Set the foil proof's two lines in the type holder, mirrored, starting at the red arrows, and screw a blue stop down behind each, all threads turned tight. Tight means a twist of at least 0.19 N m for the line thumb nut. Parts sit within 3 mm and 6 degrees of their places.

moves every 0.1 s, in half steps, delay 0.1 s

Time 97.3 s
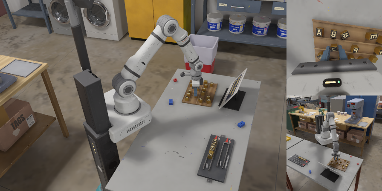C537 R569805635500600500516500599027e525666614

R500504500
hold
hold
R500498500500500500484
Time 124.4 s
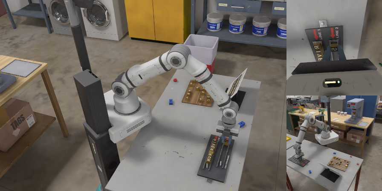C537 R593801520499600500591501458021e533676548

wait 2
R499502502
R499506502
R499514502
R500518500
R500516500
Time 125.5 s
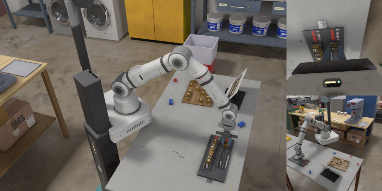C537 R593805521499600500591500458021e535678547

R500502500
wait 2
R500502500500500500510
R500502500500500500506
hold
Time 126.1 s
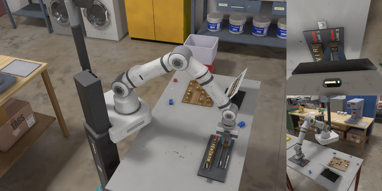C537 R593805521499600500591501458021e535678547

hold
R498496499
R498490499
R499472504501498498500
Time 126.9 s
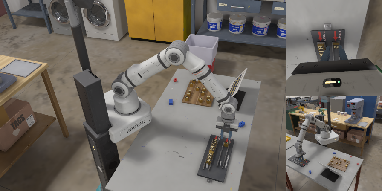C537 R592796526500600500595500468027e532672550

R478474615500424500500
R475490626500416500500
R474496628500414500500
R474498628500412500500
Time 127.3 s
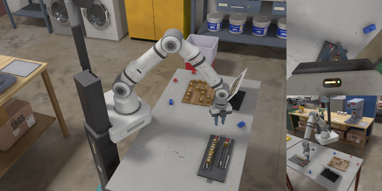C537 R587791549500600500598500522027e527663563

R476500629499412502500
R476500629501414503500
R476500629502414501500
R474500628502412501500
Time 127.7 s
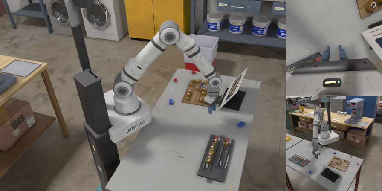C537 R583791576500600500566501575027e525659577

R471500630500412500500
R475502626500416500500
R476504621502420501500
R480510605502428501500
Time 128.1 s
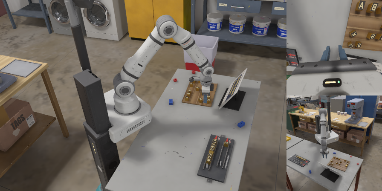C537 R577791603500600499511501599027e523657591

R483518587500440500500
R487526563500458500500
R493530540502474501500
R496530520502486501500
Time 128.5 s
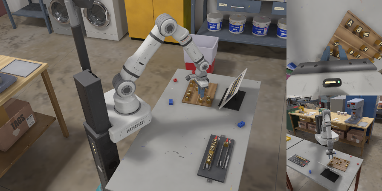C537 R574795619500600499472501596027e523659602

R499528508
R499520502
R501512498
hold
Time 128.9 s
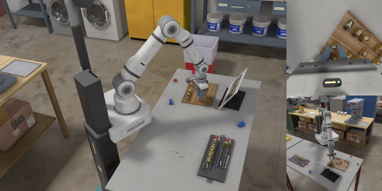C537 R574800621500600500468500595027e526663604

hold
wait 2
R500504500
R500508500
R500516500
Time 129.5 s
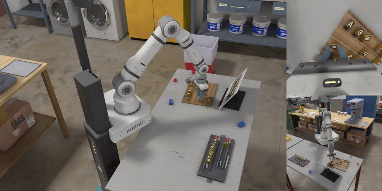C537 R574801621500600500468500595027e526663604

R500522500
R500524500
R500518500
R500510500
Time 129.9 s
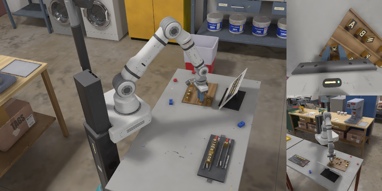C537 R574805621500600500468500595027e529666605

R498506499
hold
R500500500
R500498500500500500484
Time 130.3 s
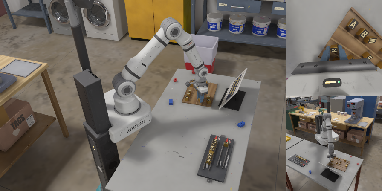C537 R574806621500600500468500595027e529667606

hold
R500500500
hold
hold
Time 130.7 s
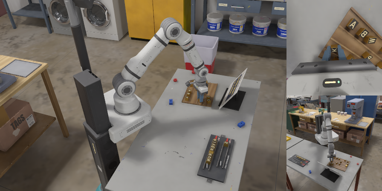C537 R574806621500600500468500595021e529667606

hold
R500492500
R501482498
R500456494
R501436485500496500500
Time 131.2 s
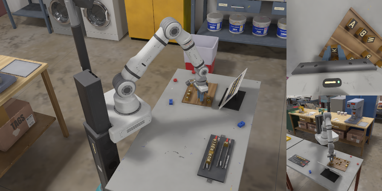C537 R574804620500600500468500595021e529666605

R506424462500490500500
R510432432500484500500
R517452398500478500500
R520474378500474500500
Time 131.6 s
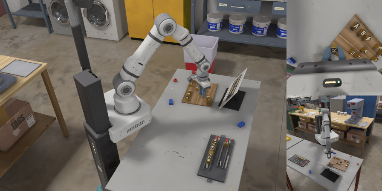C537 R576790611500600500461500592021e521657598

R523488368498472499500
R522496366498470499500
R522500366498470499500
R522500366497470501500
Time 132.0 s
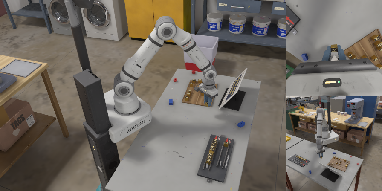C537 R580787584500600501443499582021e521655584

R524500367497470501500
R524500367498470499500
R524500367498470499500
R522500366498470499500
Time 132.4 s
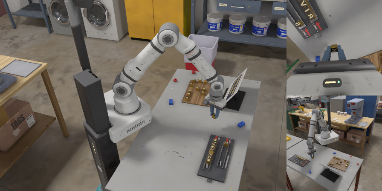C537 R584788556500600501427499568021e524658570

R523502368498470499500
R521504374498472499500
R520512389498476499500
R517518406500480500500
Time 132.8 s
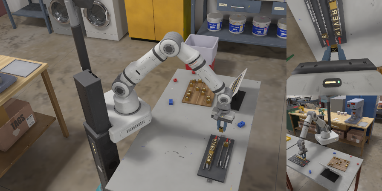C537 R588788530500600500414500551021e526663556

R512528432500484500500
R508534456498490499500
R504536480498494499500
R503534492
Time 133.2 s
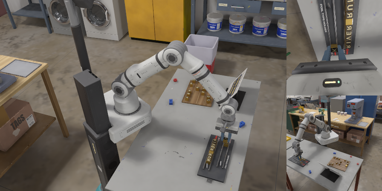C537 R591794517500600500409500543021e529671547

R501530498
R500524500
R498516499
R500508500
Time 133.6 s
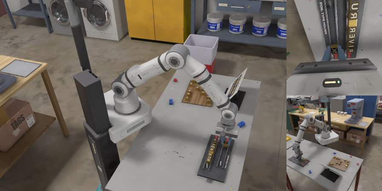C537 R591800516500600500409500542021e532675546

R500502500
hold
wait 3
R500502500
R500506500
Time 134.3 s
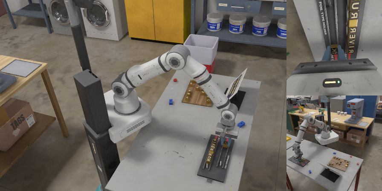C537 R591801516500600500409500542021e532675545

R500512500
R500516500
R499516502
R501514503
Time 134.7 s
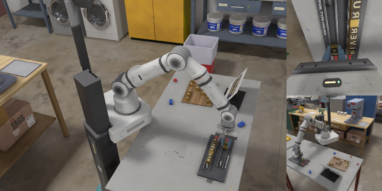C537 R591804516500600500409500542021e533677545

R501508504
hold
hold
hold
R500500500500500500510
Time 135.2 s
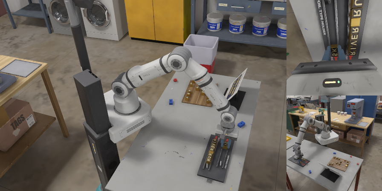C537 R591805517500600500409500542021e534678545

R500500500500500500506
hold
R500500500
R500496500
R500488500
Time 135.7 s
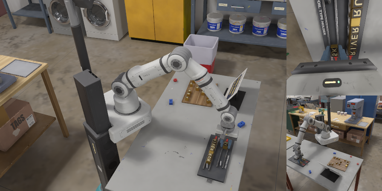C537 R591805517500600500409500542027e534678545

R500466506
R499438516
R499420542
R500416576
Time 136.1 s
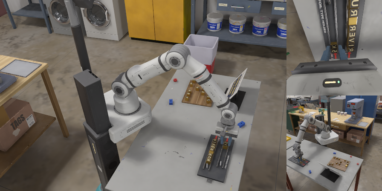C537 R591799518500600500409500542027e531673547

R499430609500498500500
R499452628
R499474637502496501500
R500490637
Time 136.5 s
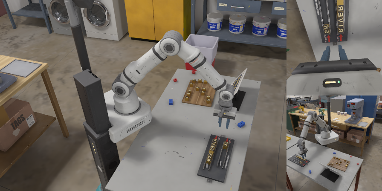C537 R591784538501600499409501541027e526662560

R502498638
R502500640500498500500
R500500639500496500500
R500500637
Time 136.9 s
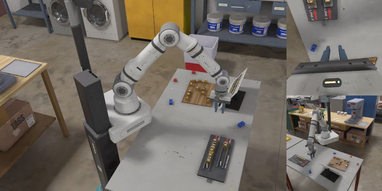C537 R591783567500600500408500540027e525659574

R499500637502498501500
R500500637502498501500
R500500639502496501500
R500500639
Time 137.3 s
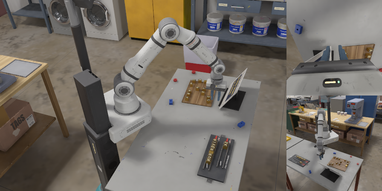C537 R592783595500600499407500538027e525659589

R500502637
R500502637502498501500
R500508637502496501500
R500516637
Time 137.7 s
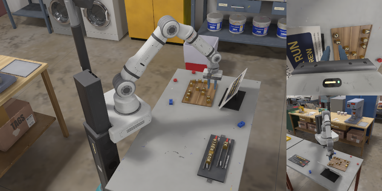C537 R592783624500600500407500536027e526662603

R500524637501498498500
R500532633501498498500
R500536620502496501500
R502538602
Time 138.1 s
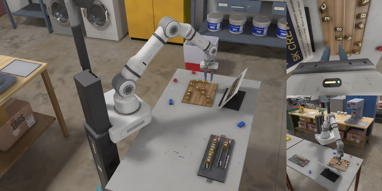C537 R592788652500600499406500535027e528671618

R502538577
R500538551
R499536527501500498500
R499530510
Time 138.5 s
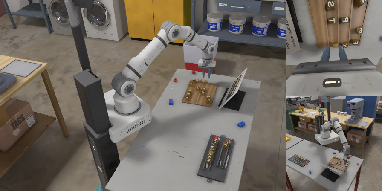C537 R593796669499600500406499533027e530681628

R499520502
R500512500
hold
hold
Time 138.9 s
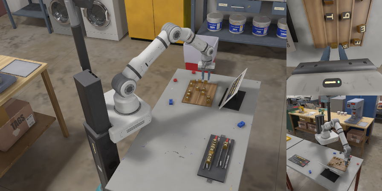C537 R592801671500600500406500533027e531684630

hold
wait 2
R501502498
R501508498
R498514499
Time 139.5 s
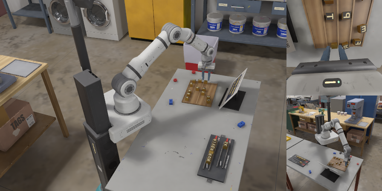C537 R593802671500600500406500533027e531685630

R500520500
R500520500
R500516500
R498510499
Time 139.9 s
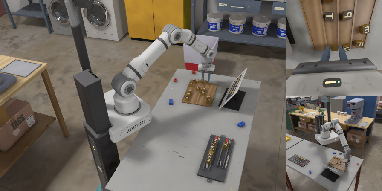C537 R593806671500600500406500533027e532687631

hold
R500502500
R500500500500500500484
hold
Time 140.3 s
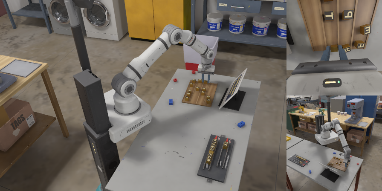C537 R592807671500600500406500533027e533688631

hold
hold
hold
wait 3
R500492500
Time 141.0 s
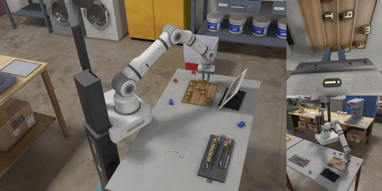C537 R592807671500600500406500533021e533688631

R501480498
R499454496
R499432485
R499416460500502500500
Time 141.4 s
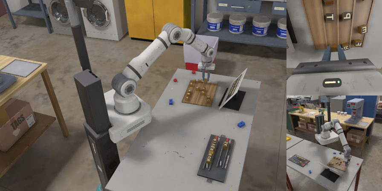C537 R592801670500600500406500533021e532685630

R498418430
R499434401
R498456379500502500500
R498478368
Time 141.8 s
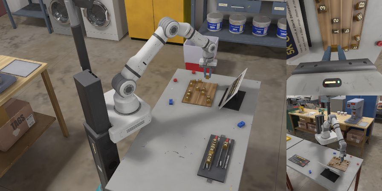C537 R592786654500600500406500534021e527672620

R498492367499502502500
R498500367497502501500
R498500367498504499500
R496498366
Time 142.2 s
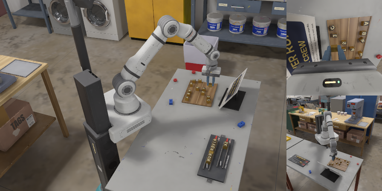C537 R592784627500600500407500536021e526663606

R498498368500502500500
R498500368
R500500369498502499500
R498500367498502499500
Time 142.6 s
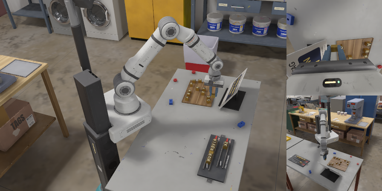C537 R591784599500600501407500537021e525659592

R498498367
R498498367499504502500
R498498367
R498500367498502499500
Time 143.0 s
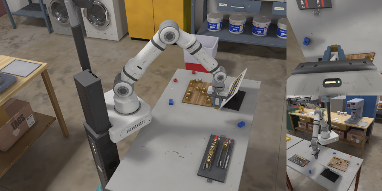C537 R590784572500600501408499539021e525658578

R498500368498502499500
R498500368
R500504369
R500512369498502499500
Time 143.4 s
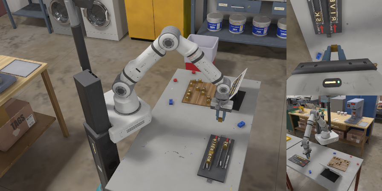C537 R589784544500600500408500540021e525660564

R500520375498504499500
R499528390
R499532409
R499534434
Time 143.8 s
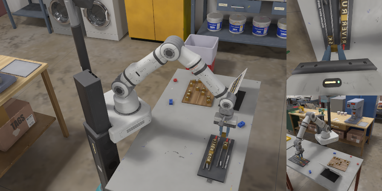C537 R589789520500600500409500542021e526666551

R499536458500502500500
R501538479
R501536492
R500530500
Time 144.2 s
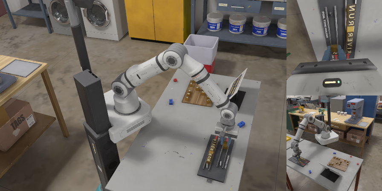C537 R589797512500600500409500542021e529672544

R499522502
R500514500
R500508500
hold
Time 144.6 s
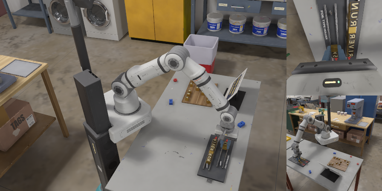C537 R589801512500600500409500542021e531675543

hold
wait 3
R500502500
R500508500
R500514500
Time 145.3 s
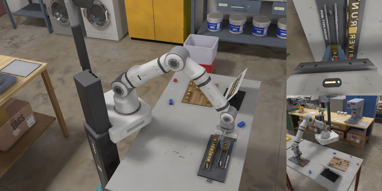C537 R589802512500600500409500542021e531676543

R500518500
R501518503
R501514503
R501508503
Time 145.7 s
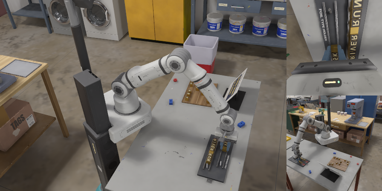C537 R589805512500600500409500542021e533678542

R501504503
hold
R499504502
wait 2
R500500500
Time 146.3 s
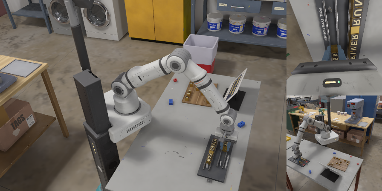C537 R589805513500600500409500542021e533678542

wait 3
R500500500500500500510
R500500500500500500506
hold
hold
R500498500
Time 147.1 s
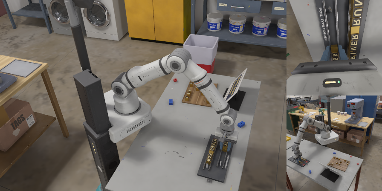C537 R589806513500600500409500542027e533678542

R499492502
R499480504
R498456512500498500500
R499440529500494500500
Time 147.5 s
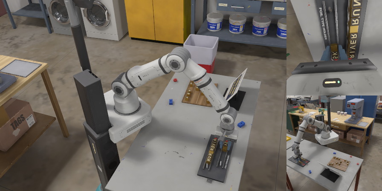C537 R589803513500600500409500542027e532677543

R499438561500488500500
R497452592500482500500
R497472615500478500500
R497488628500476500500
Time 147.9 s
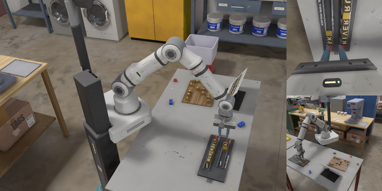C537 R589792527500600500406500533027e528668551

R497496634500474500500
R495498633500474500500
R495500633502476501500
R496500632502476501500
